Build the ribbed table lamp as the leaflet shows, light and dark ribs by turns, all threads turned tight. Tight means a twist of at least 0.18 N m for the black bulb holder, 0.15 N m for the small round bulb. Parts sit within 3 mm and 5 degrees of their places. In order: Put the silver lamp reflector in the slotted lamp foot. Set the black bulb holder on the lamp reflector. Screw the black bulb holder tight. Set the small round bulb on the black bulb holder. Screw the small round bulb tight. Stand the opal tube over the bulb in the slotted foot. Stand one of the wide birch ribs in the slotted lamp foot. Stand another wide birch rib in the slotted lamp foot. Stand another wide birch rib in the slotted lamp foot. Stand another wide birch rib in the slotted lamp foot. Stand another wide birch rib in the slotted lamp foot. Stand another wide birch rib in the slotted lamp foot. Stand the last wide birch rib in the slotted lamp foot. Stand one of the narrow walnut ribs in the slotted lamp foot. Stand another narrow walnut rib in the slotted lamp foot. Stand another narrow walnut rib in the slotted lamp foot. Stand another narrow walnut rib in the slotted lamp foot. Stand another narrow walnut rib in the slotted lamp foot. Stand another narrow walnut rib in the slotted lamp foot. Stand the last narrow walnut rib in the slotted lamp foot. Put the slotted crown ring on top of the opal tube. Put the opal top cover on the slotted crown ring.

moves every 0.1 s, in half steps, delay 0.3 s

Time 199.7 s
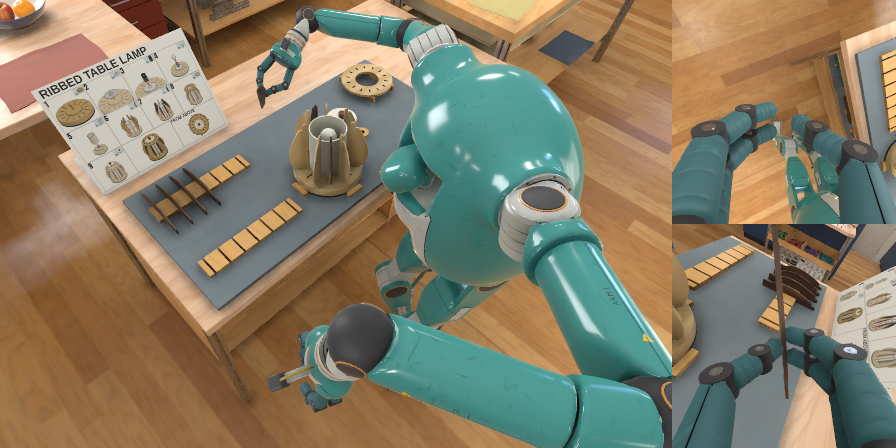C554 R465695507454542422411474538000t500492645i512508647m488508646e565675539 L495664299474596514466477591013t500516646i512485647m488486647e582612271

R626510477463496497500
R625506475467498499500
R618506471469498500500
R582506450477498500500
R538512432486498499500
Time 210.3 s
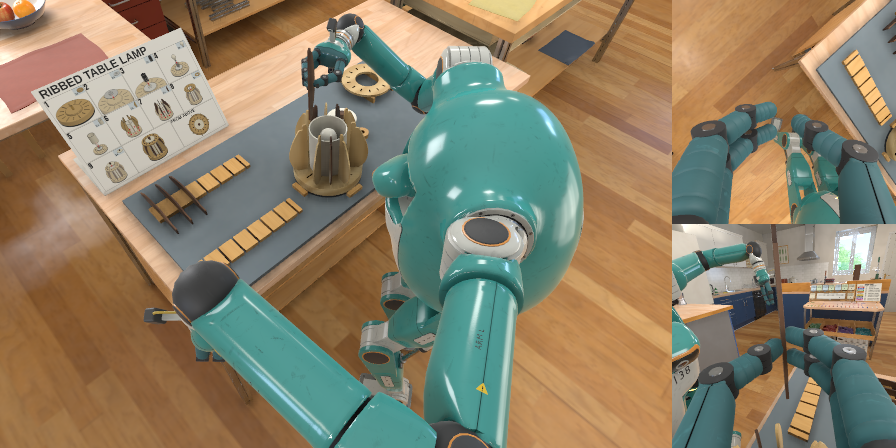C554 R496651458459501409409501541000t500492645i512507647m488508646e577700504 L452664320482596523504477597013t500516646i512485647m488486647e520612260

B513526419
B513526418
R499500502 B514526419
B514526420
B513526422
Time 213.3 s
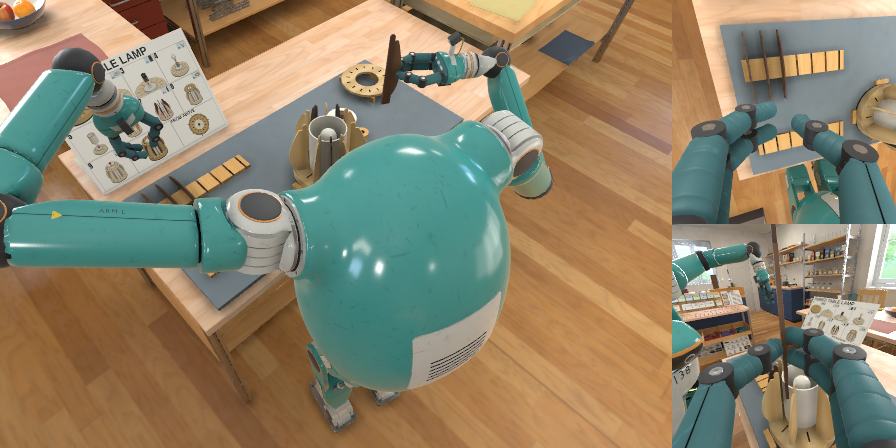C554 R542651465402501478478501598000t500492645i512507647m488508646e627700428 L405664418507596528580477555013t500516646i512485647m488486647e399612327

hold
hold
hold
hold
hold
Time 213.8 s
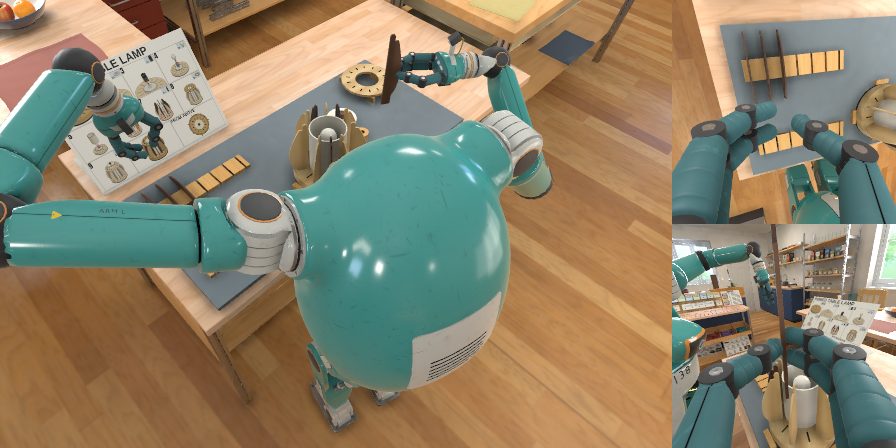C554 R542651465402501478478501598000t500492645i512507647m488508646e627700428 L405664418507596528580477555013t500516646i512485647m488486647e399612327

hold
R505546510501506492500
R510594522501510485500
R512610527501508490500
R509608530501504496500
R502608532501500503500
R488606530501494509500
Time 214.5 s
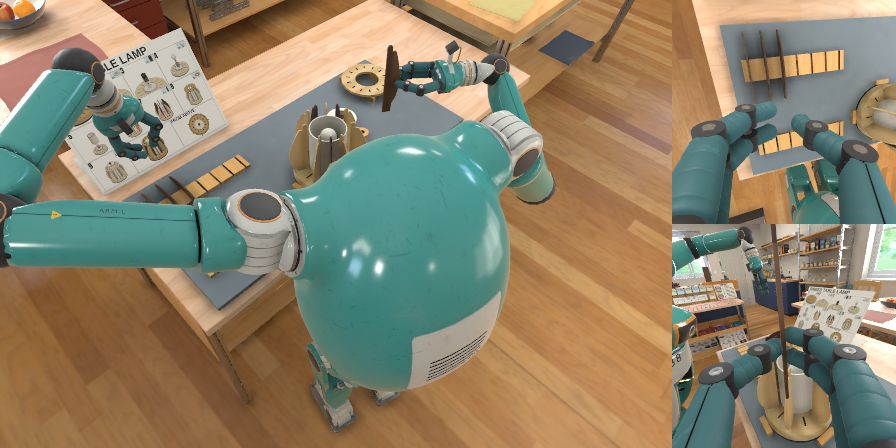C554 R544665468402507483483502598000t500491645i512507647m488508646e628703421 L405664418507596528580477555013t500516646i512485647m488486647e399612327

R462598521499490508500
R436582511497488503500
R428552496497492501500
R431528486
R449526483501500498500
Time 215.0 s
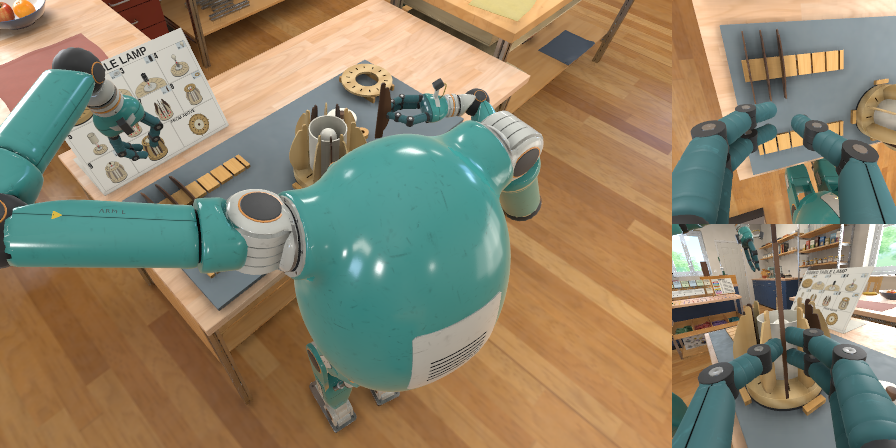C554 R539693476402501478478501598000t500492645i512507647m488508646e616710419 L406664418507596528580477555013t500516646i512485647m488486647e399612327

R468530488
R487520496
hold
R500500500
hold
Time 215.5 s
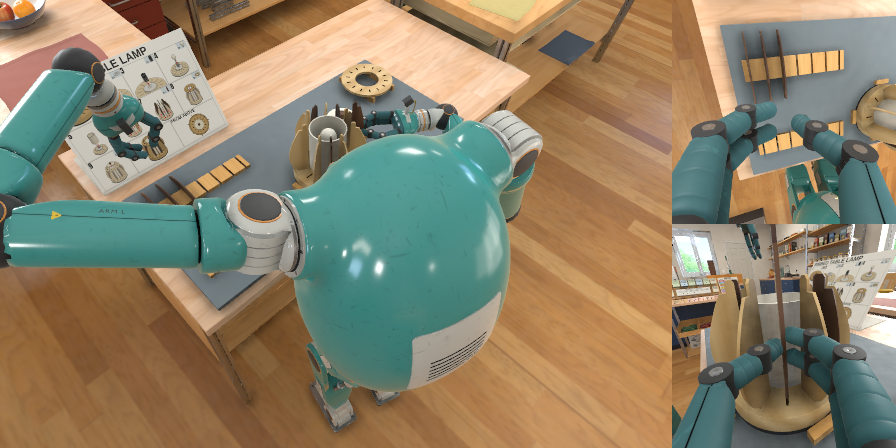C554 R525703473403501475475501597000t500492645i512507647m488508646e609713418 L405664418507596528580477555013t500516646i512485647m488486647e399612327

R500502500
R500506500
R500510500501500498500
R500510500
R500510500
R500510500
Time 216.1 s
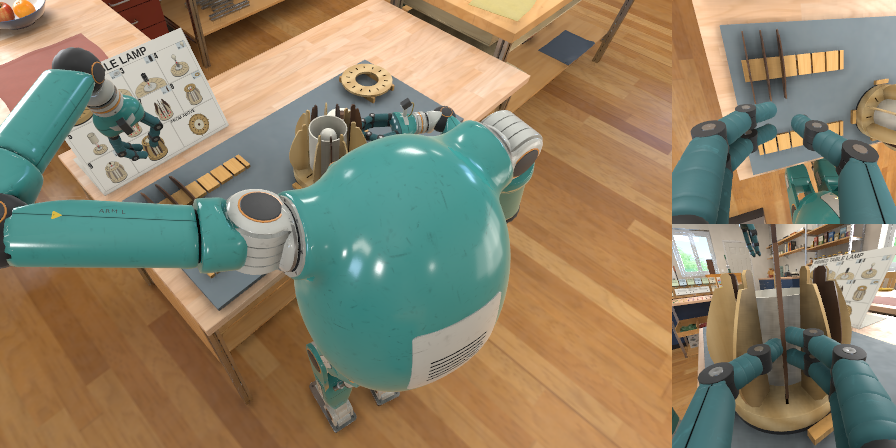C554 R525703473403501476476501597000t500492645i512507647m488508646e609713418 L405664418507596528580477555013t500516646i512485647m488486647e399612327

R500510500
hold
hold
hold
R500516500 L496542526483500493500
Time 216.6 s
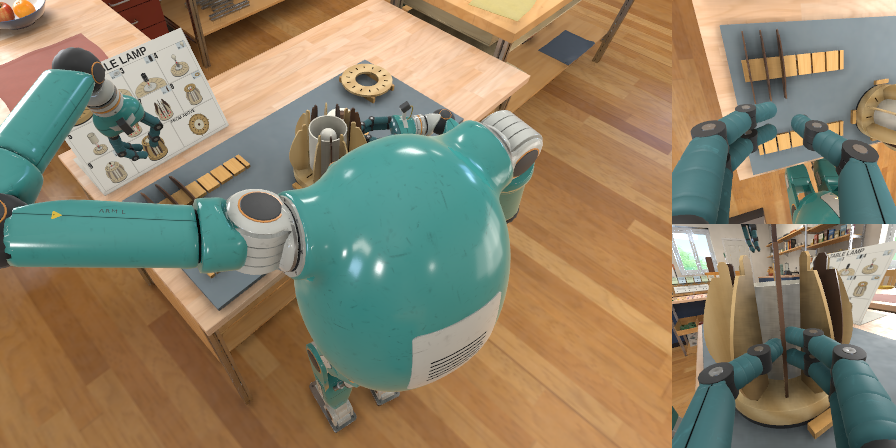C554 R525706473403502476476501597000t500491645i512507647m488508646e609714418 L405664418507596528580477555013t500516646i512485647m488486647e399612327

R500532500t500509497i500492497m500492497 L492584550467498485500
R499528502t500503499i500497499m500497499 L490604562461496485500
R499508502t500499500i500501500m500501500 L491600560461496490500
R504500499t500498500i500502500m500502500 L497598556463496492500
R512498502t500497500i500503500m500504500 L497600554463494497500e523552629
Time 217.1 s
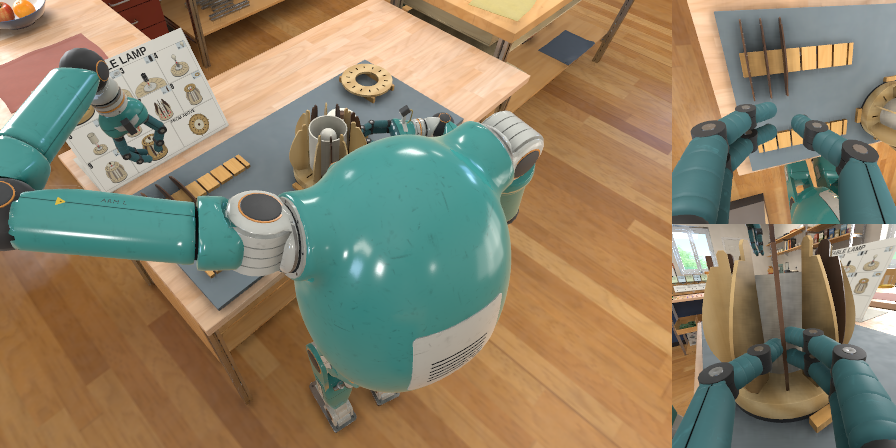C554 R525711472403502476476501597000t500491645i512507647m488508646e608714417 L404676424515598513578481559013t500516646i512485647m488486647e395619346

R539490515t500496500i500504500m500504500 L497602554466494500500e536556627
R565478527501500496500t500497500i500503500 L500600552472494503500e548562619
R566450536515496480500t500490500i500511500m500510500 L500592538479494506500
R553424544531490462500t500482500i500518500m500518500 L501578521488496505500
R537406548544488447500t500476500i500525500m500524500 L499546510
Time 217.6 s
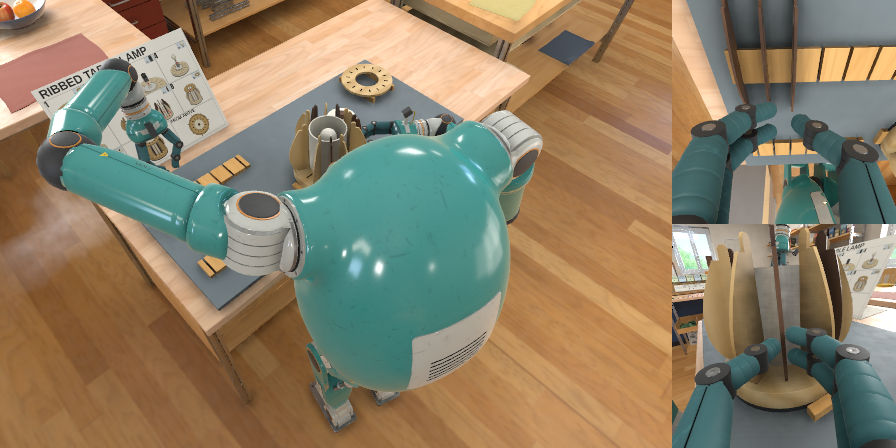C554 R531709475403503476476501597007t500487646i512511647m488512647e612712419 L403704439521595479574498567013t500516646i512485647m488486647e403635382

R529402545553488439500 L499516504499500502500
R522404541558486437500e532382609
R518414535558482437500
R519420531560478439500
R524422529560474444500e508364568
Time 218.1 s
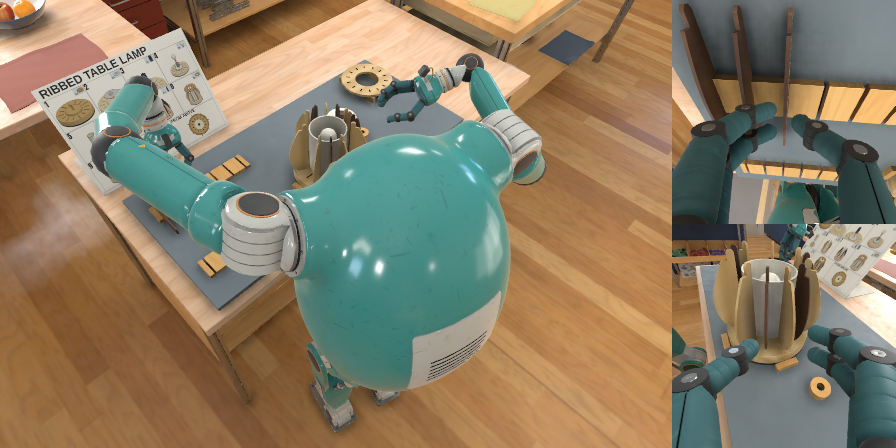C554 R544688487418553478462479590054t500463646i512535647m488535647e627687445 L404718443520594471573506568013t500516646i512485647m488486647e408642390

R531424527561466448500e515354545
R535432522553462452500e520356521
R525460512533476471500e513408504
R509488505e507470498
L500502500
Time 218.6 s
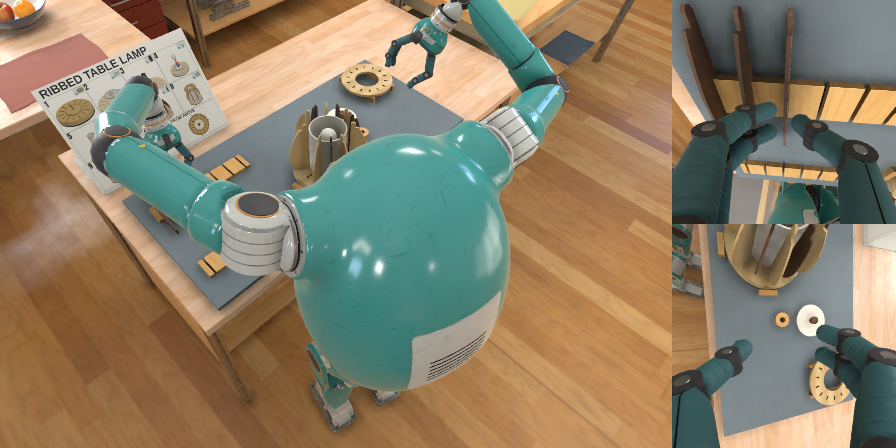C554 R552667496462592507426465558059t500461646i512538647m488537647e630648461 L404718443519594471573506568013t500516646i512485647m488486647e408642390

hold
R500498500500500500500
hold
L500508500
L500518500
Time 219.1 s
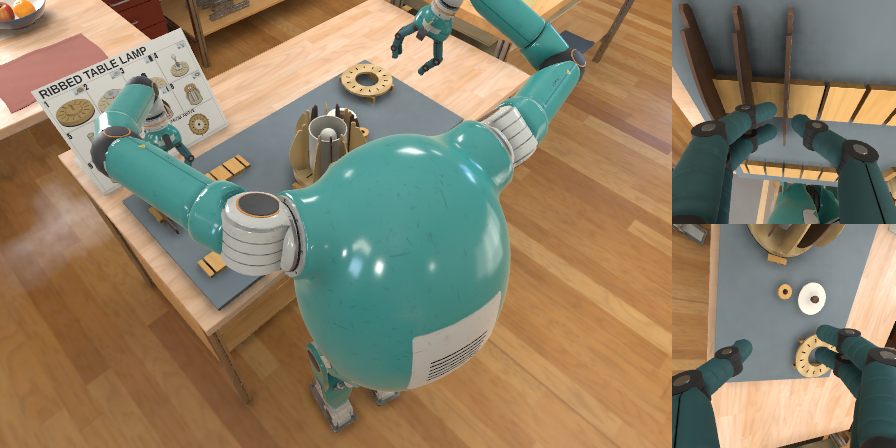C554 R555664497469594513419467549059t500461646i512538647m488537647e631644461 L404718443519594472573506568013t500516646i512485647m488486647e408642390

L500526500
L500528500
L502524501t500494500i500506500m500505500
L502514501
L500506500t500494500i500506500m500505500
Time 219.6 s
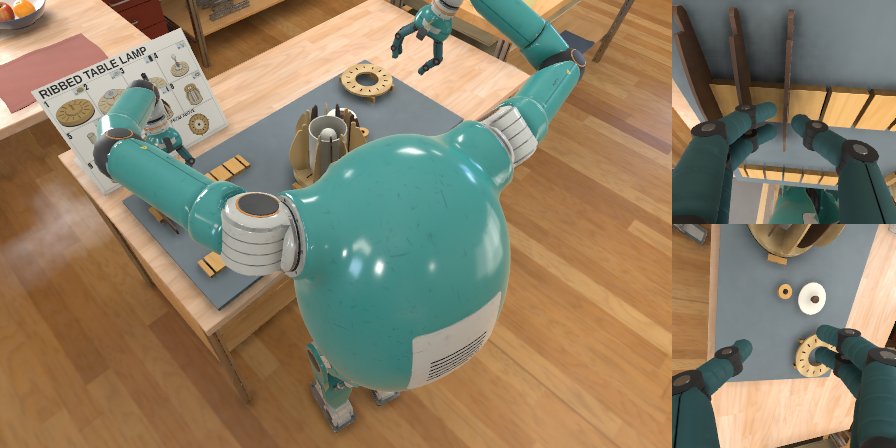C554 R555664497469594513419467550059t500461646i512538647m488537647e631644461 L403722443519594471573506568013t500516646i512485647m488486647e409645391

Lt500494500i500507499m500505500
L500502500t500495500m500505500
Lt500498499i500502499m500501500
Lt500494496i500506497m500504497
L501482498t500489494i500509496m500508496
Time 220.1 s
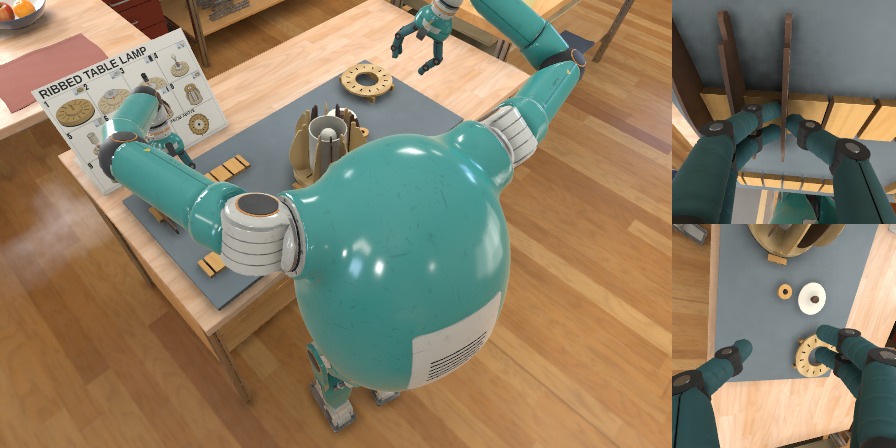C554 R555664497469594513419467549059t500461646i512538647m488537647e631644461 L404725443519594472573506568001t500509647i512491648m488491647e409646391

L500444500t500486493i500511495m500510495
L508422513510512489500t500487494
L527430532523536469500
L543446548533556456500e508492509
L555458558543566451500e515504519
